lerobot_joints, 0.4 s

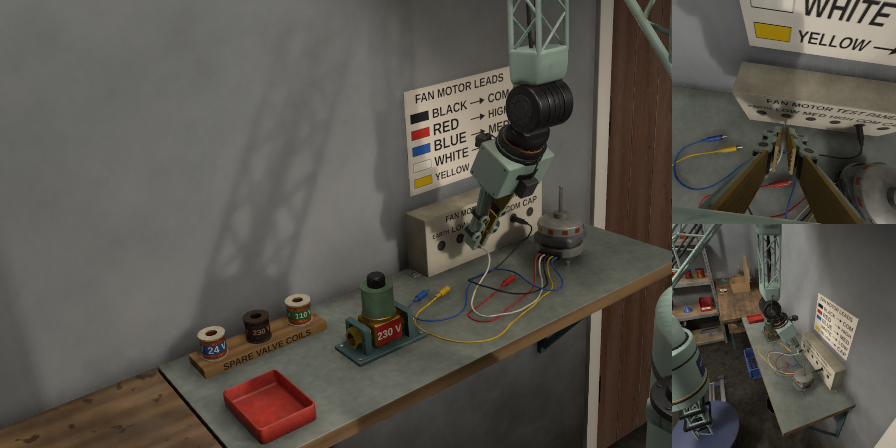R joints 16 42 140 -15 -31 -1, 676 -137 84, 49 0 -87, 0 -100 0, 11. Torso joints 230. Base. Camera -372 822 697, 80 -48 -37, -54 -83 -10
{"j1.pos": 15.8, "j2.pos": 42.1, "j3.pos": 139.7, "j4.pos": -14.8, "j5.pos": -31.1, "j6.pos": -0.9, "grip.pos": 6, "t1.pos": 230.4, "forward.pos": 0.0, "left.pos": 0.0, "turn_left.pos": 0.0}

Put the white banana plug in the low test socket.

{"j1.pos": 15.8, "j2.pos": 42.3, "j3.pos": 139.3, "j4.pos": -14.9, "j5.pos": -30.8, "j6.pos": -0.8, "grip.pos": 0, "t1.pos": 230.5, "forward.pos": 0.1, "left.pos": -0.2, "turn_left.pos": 0.0}
